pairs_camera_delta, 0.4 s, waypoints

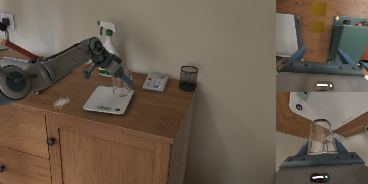R -52 -52 1296, 57 51 64, -50 -40 77, 79. L -872 -264 1562, -4 90 44, -94 -18 28, 110. Camera 1444, 4 -90 -44

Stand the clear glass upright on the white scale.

R: position x=-53 y=-4 z=+38 rotation rx=+0.2 ry=-2.2 rz=-0.6 grip=-10 | L: position x=+0 y=+0 z=+0 rotation rx=+0.0 ry=+0.0 rz=-0.1
